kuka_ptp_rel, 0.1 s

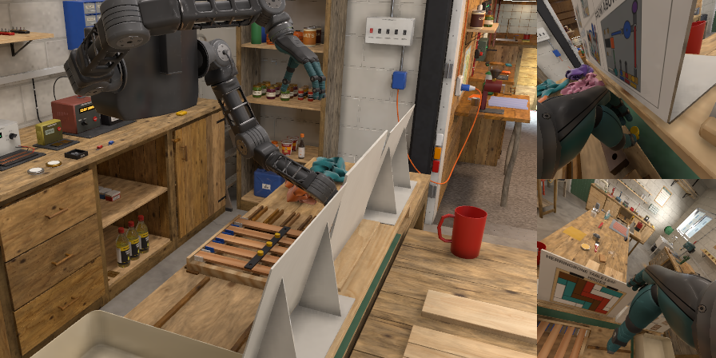R joints 121 17 -100 84 -95 77 -112, 592 9 590, 0 0 -100, 100 0 0, 96, tips 15 -12 123, 21 106 124, 4 106 125, -13 107 122. L joints 19 12 -17 67 -29 -79 114, 582 368 56, 29 8 -95, 0 -100 -9, 25, tips 15 -27 124, 24 -66 126, 6 -67 126, -10 -40 66. Torso joints 603. Base. Camera 1385 -1105 866, -59 73 -35, 77 63 2

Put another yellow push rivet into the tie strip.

L: PTP_REL {A1 0.89, A2 -0.41, A3 -0.15, A4 -2.09, A5 -0.25, A6 0.98, A7 0.59}
L: GRIP(24.7)
